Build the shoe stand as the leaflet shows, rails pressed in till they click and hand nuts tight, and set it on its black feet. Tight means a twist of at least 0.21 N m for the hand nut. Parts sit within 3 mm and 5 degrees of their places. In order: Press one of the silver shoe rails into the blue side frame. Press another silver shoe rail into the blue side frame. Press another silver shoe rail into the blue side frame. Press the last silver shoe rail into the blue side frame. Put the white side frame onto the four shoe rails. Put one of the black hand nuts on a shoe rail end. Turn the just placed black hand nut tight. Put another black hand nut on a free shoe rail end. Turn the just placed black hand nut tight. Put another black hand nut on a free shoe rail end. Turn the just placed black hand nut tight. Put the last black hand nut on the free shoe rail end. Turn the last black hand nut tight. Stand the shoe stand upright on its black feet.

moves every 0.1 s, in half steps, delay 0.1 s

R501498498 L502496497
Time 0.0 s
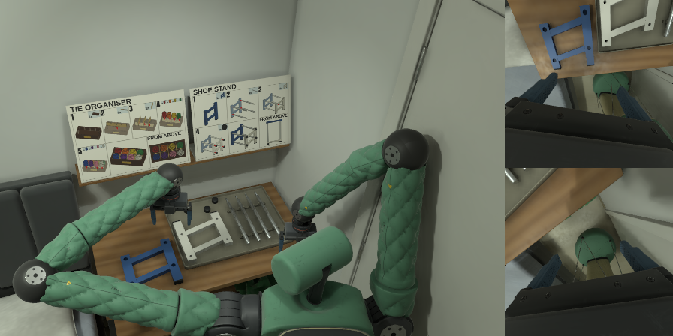C539 R567848553500600500600500504110e618689502 L453820554500600500600500504110e376780455

B495500500
B482500500
B468500500
L502492487 B461500500
B463500500
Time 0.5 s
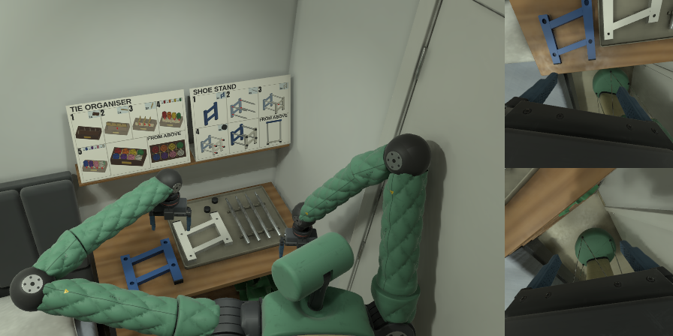C539 R568848540500600500600500504110e619688489 L453820541500600500600500504110e376782443

B475500501
hold
hold
hold
hold
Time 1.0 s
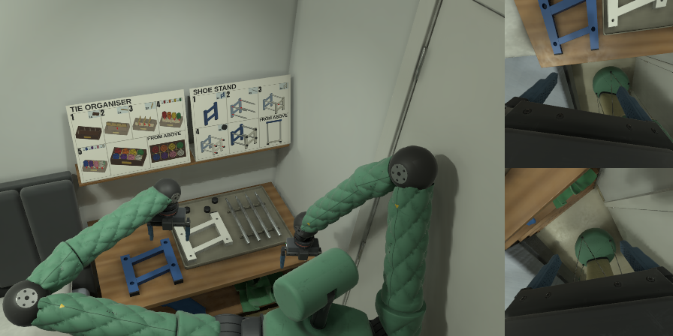C539 R568849536500600499600500504110e619689486 L453821537500600499600500504110e377779437

hold
hold
hold
hold
hold
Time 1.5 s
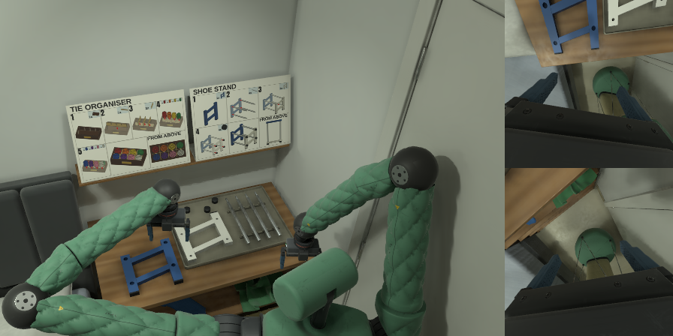C539 R568848534500600500600500504110e619689484 L453820535500600500600500504110e377780437

R503498500
hold
R502492494 L502490494
R501486496e492492511 L502484497e499490504
R501480498e489484514 L504478498e499482504
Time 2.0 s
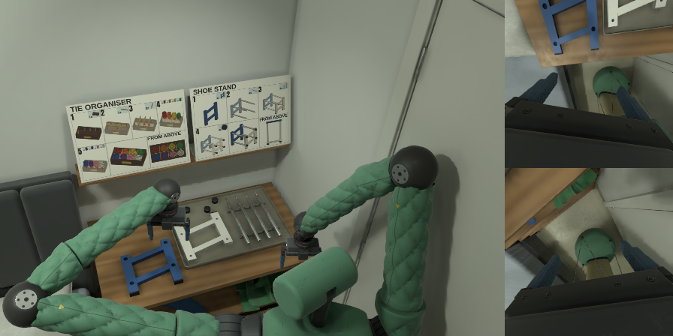C539 R568847534500600500600500504110e619688484 L453819535500600500600500504110e377779437

R502474501e489476514 L503472500e499476504
R503468500e490472510 L501468498e498474503
R502460497e491466508 L501460498e499466502
R502454497e494462508 L502454497e500460503
R502450497e498460506 L502448497e500456503
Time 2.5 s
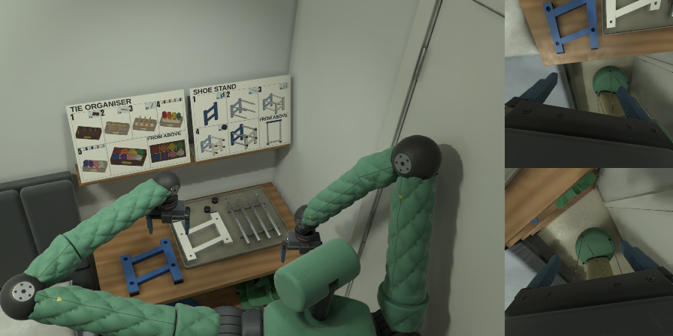C539 R568838534500600500600500504110e619678484 L453810535500600500600500504110e377770437

R503446500e499460504 L504446498e500454503
R503450500e498460506 L504450498e500458503
R503454500e494462508 L501452498e500460503
R502458497e493464510 L501456498e499462502
R502458497e493464510 L502458497e500464503
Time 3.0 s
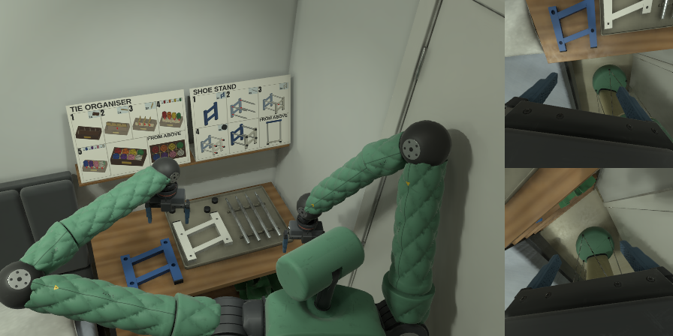C539 R568825535500600500600500504110e620667483 L453797535500600500600500504110e377757436

R502460497e490464510 L502458497e498464503
R502458497e490464510 L502456497e499464504
R502460497e490464513 L502460497e499464504
R503456500e492462511 L504456498e499460504
R503454500e493462510 L504452498e499460504
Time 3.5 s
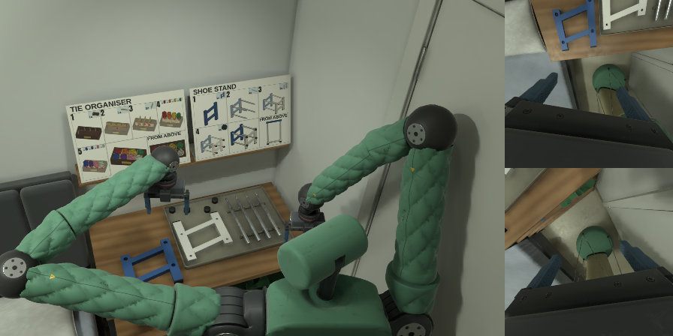C539 R568814535500600500600500504110e620656483 L453786535500600500600500504110e377746437

R501456498e493462510 L501454498e499462504
R502458497e490464510 L502458497e498464503
R502460497e489464512 L502460497e498464503
R502456497e493462510 L502454497e500460503
R504456498e493464510 L504454498e499460504
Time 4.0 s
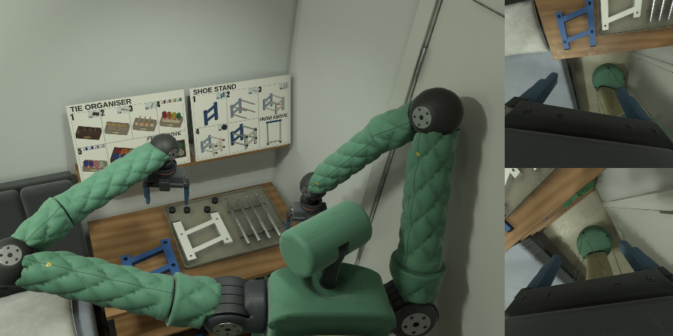C539 R568803534500600500600500504110e620644483 L453775535500600500600500504110e377735436

R504456498e493462510 L504456498e499462504
R501458498e489462512 L502458497e498464503
R501460498e488464513 L502458497e498464503
R502456497e493464510 L501454498e499462504
R502456497e493462510 L501454498e499460504
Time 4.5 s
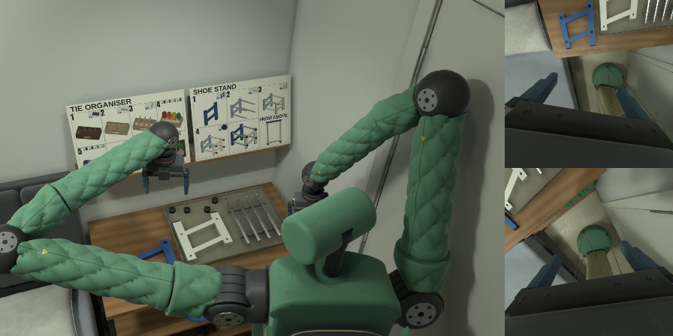C539 R568792535500600500600500504110e620633483 L453763535500600500600500504110e377724437

R504456498e493462510 L504454498e500460503
R504456498e492462511 L505456496e499462504
R504456498e492462511 L504456495e499462504
R502460497e489464512 L502458497e498464503
R501458498e490464510 L501456498e499462504
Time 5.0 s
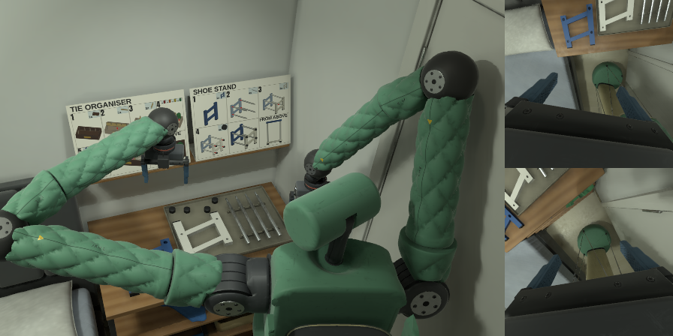C539 R568780535500600500600500504110e620622483 L453752535500600500600500504110e377712436

R501456498e493464510 L502456497e499462504
R502456497e493464510 L502456497e499462504
R504458498e492464511 L504456498e499462504
R504460498e490466513 L504458498e499464504
R502458497e492464511 L502458497e499464504
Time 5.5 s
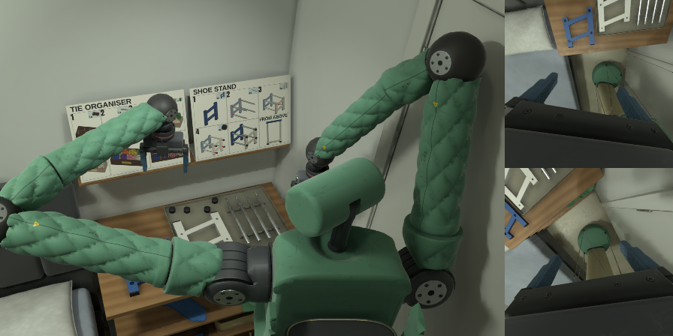C539 R568769535500600500600500504110e620611483 L453741535500600500600500504110e378701437

R502458497e489464512 L502458497e498464503
R502456497e489462512 L502456497e499462504
R502456497e490462513 L502456497e499460504
R504456498e490462513 L504454498e499460504
R504458498e488462513 L504456498e499462504
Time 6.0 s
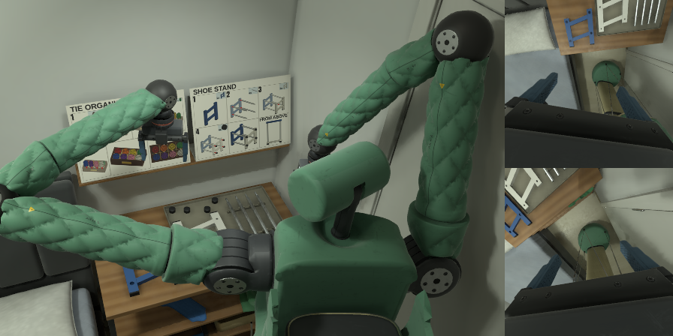C539 R568758535500600500600500504110e620599483 L453730535500600500600500504110e377690437

R504464498e482466517 L505462496e496468505
R502470497e481468518 L502468497e496472505
R502476497e485478516 L502476497e498480503
R502484497e490490513 L502484497
R502490497
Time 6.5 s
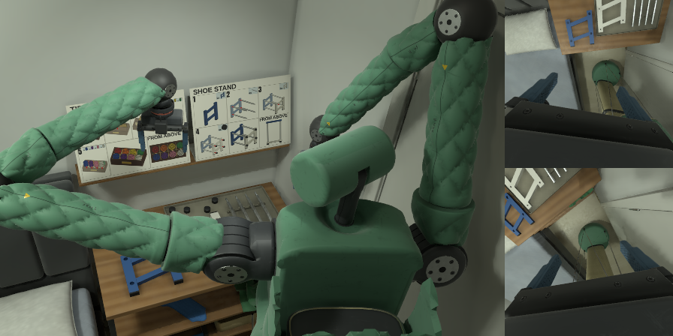C539 R568751535500600500600500504110e619591484 L453723535500600500600500504110e377683437

L505492496
L505494496
hold
hold
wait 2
L501498498
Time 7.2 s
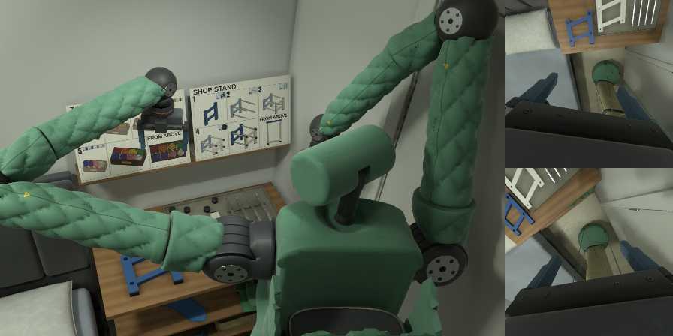C539 R568751535500600500600500504110e619591484 L453723535500600500600500504110e377683437

L497502500500498497500
L493506502499496494500
L490512507498494493500e493524502
L486518509498492493500e494522501
L484522511497492490500e492534501
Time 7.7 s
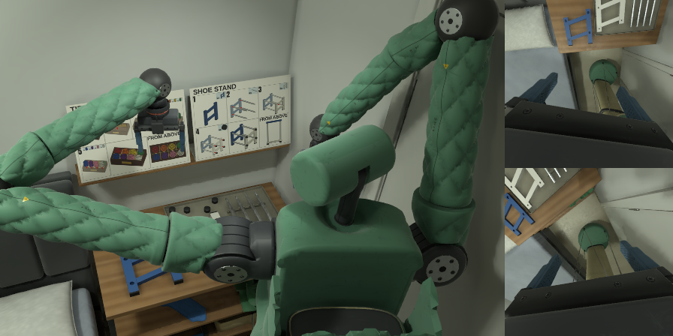C539 R568751535500600500600500504110e619591484 L450726537505600498600495509110e376688437

L485528514497490488500e489546504
L482534517495488486500e490550507
L481540518495488486500e490556507
L482548521495488484500e492562511
L485552524493488482500e492564514
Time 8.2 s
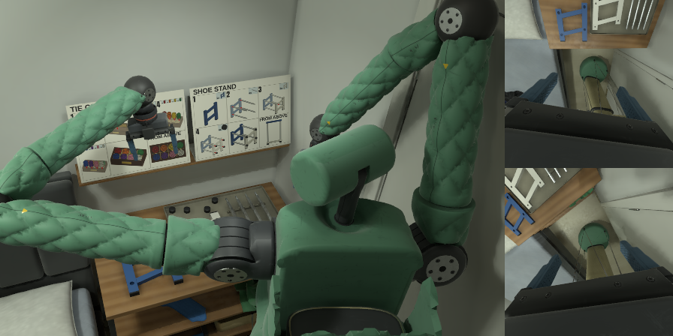C539 R568751535500600500600500504110e619591484 L445737543519598495596482519110e373703438

L485562526493488482500e492574517
L491570528490488483500
L497574530490488483500
L502582534489488482500e499588534
L510588537488490483500e503594542
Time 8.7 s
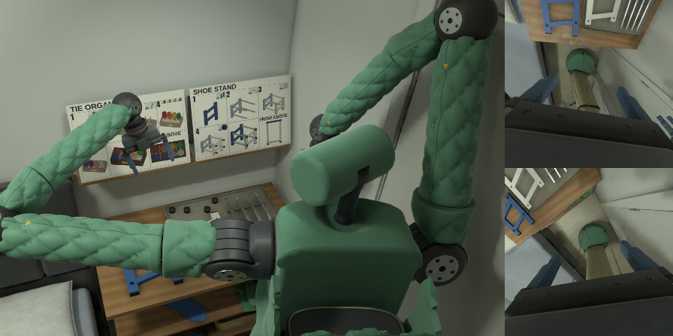C539 R568751535500600500600500504110e619591484 L442758552537592489589468533110e372722444

L521590538488492483500e509600552
L532594541486492485500e515596561
L539596542485494486500e518588563
L549598542485496486500e523584570
L557600540484496488500e528580573
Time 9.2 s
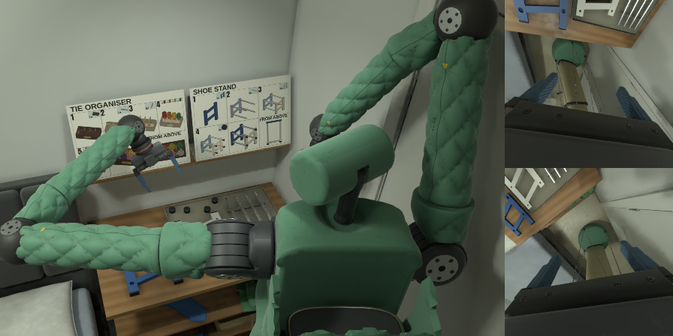C539 R568751535500600500600500504110e619591484 L450785564551583479581461543110e376745459

L566600542483498490500e533578580
L571594538485500494500e536566582
L578594536485502496500e539560584
L582592534484502498500e543552590
L584586531484504501500e547546590
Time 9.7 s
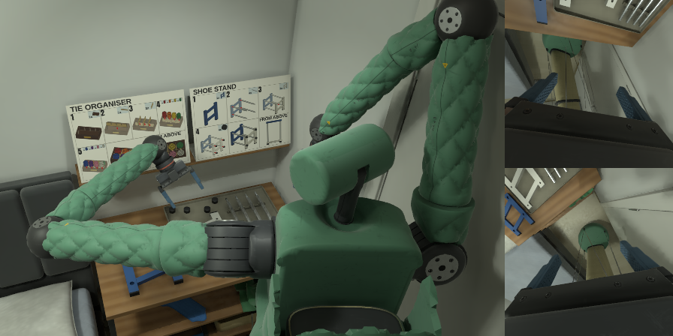C539 R568751535500600500600500504110e619591483 L470812575556575465579463549110e385762480

L585580526486506502500e550540590
L583576522488506503500e551532588
R502498497 L583574519488506506500e555524591
L577566517490506510500e555518586
L569560514492508511500e556514582
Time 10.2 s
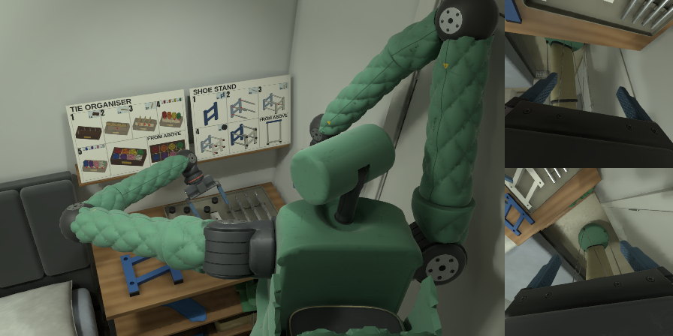C539 R568751535500600500600500504110e619591483 L492834582550572452583474548110e399769503

L565556513492508511500e557510580
L560552513493508512500e557504578
L553546510495506514500e553500570
L546540509496506512500e552498564
L538536509496506512500e550494560
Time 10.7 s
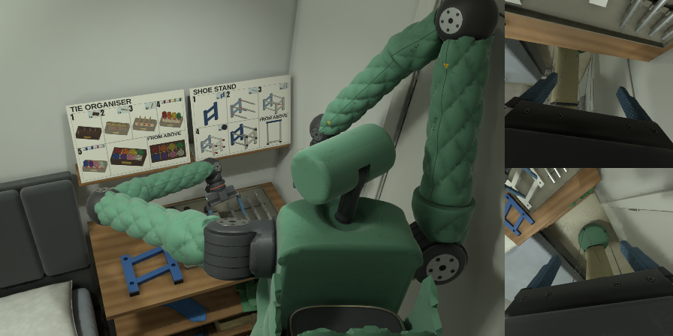C539 R568751535500600500600500504110e619591483 L507849586539573444589486544110e412769522

L531532508498506513500e548492556
L527526508499506512500e543490550
L522520507500506510500e540494543
L518516506500504510500e537494538
L512512504501504508500e530496530
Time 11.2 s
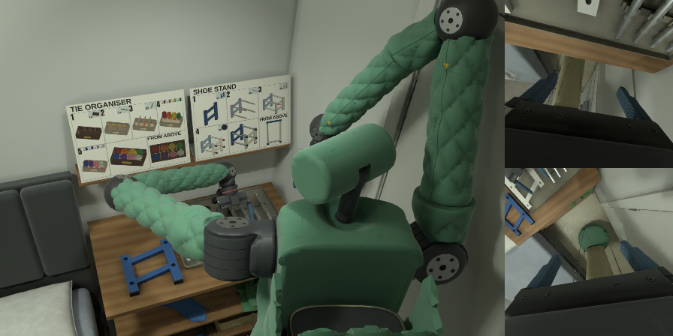C539 R568751535500600500600500504110e618591483 L514856588528576441592497539110e421765533

L510510503501504506500e528498526
L506506502499502504500e523500520
L504502501
hold
L504496498502500501500
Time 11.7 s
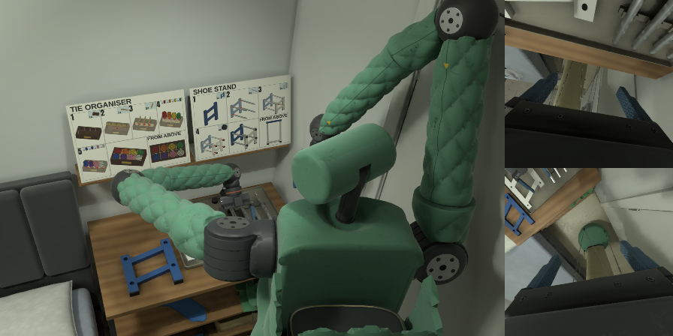C539 R568751535500600500600500504110e618591483 L515859589525576440593500538110e424764536

hold
hold
L502498497
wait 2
L504494495
hold
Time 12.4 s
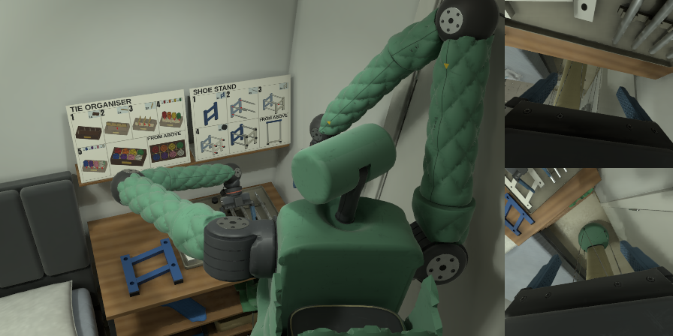C539 R568751535500600500600500504110e619591483 L515858589524577441593500538110e424764536

hold
hold
L503502500
L504510505500500500488
L505526516
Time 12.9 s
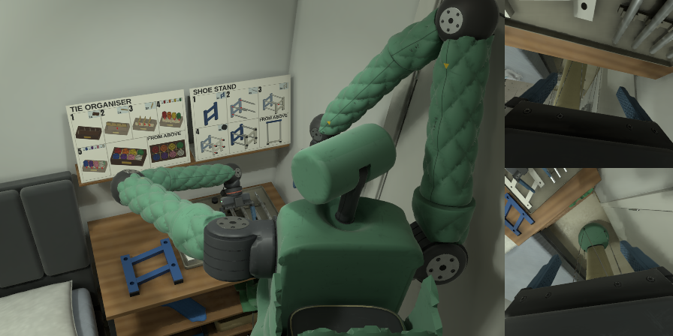C539 R568751535500600500600500504110e619591483 L516860589524577440593500538110e425765536

L507542528498500499460
L508556546497498498463
L508562563498498499460e581542538
L505556576500500500473e592534544
L501540578503500502500e594528545
